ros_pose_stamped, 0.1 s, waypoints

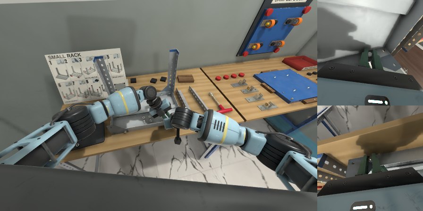R 493 -38 23, 43 12 -90, -29 96 -2, 12. L 523 -26 23, -17 -58 -80, 24 -81 54, 12. Base. Head 5 49. Camera 142 7 576, 66 5 -75, 8 -100 0
right_pose: {position: {x: 0.4927, y: -0.0378, z: 0.0225}, orientation: {x: -0.146, y: 0.963, z: 0.026, w: 0.225}}
right_gripper: {position: 0.0120}
left_pose: {position: {x: 0.5225, y: -0.0256, z: 0.0225}, orientation: {x: 0.944, y: 0.090, z: -0.116, w: 0.295}}
left_gripper: {position: 0.0118}
base: {forward: 0.0000, left: 0.0000, turn_left: 0.000}
head: {pan: 0.081, tilt: 0.850}

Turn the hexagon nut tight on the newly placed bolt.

right_pose: {position: {x: 0.4927, y: -0.0392, z: 0.0195}, orientation: {x: -0.081, y: 0.942, z: 0.274, w: 0.174}}
right_gripper: {position: 0.0000}
left_pose: {position: {x: 0.5197, y: -0.0280, z: 0.0218}, orientation: {x: 0.944, y: 0.087, z: -0.119, w: 0.295}}
left_gripper: {position: 0.0024}
base: {forward: 0.0000, left: 0.0001, turn_left: 0.000}
head: {pan: 0.095, tilt: 0.850}
